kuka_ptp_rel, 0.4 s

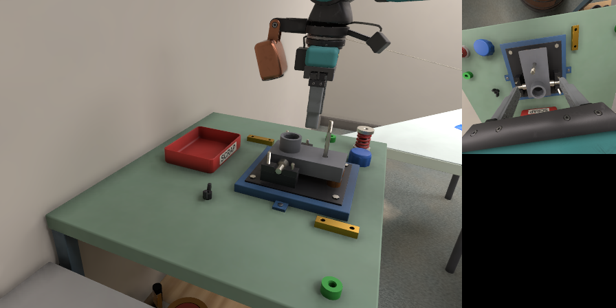R joints -5 6 89 0 85 -16, 715 56 999, -1 0 -100, -35 93 1, 79. Camera 467 611 1190, 56 -71 -43, -77 -63 4

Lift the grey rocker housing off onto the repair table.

PTP_REL {A1 0.12, A2 0.47, A3 3.64, A4 -0.10, A5 -4.13, A6 1.63}
